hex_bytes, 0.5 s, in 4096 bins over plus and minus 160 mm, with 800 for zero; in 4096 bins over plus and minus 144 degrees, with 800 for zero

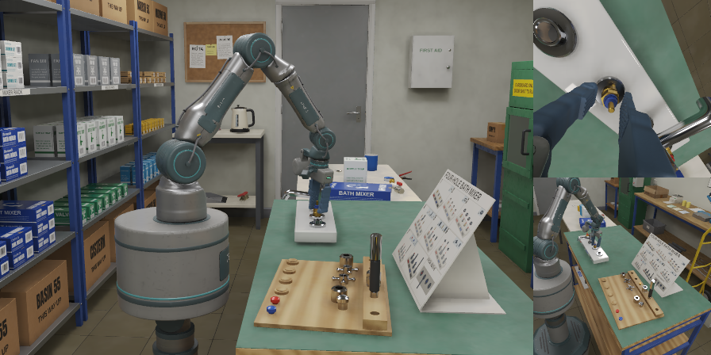R 166 444 1956, -8 98 15, -51 -18 84, 39. Base. Camera 528, 0 17 98, 100 0 0

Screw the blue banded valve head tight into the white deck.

8C17967EF7FE8984BB8FE800800800
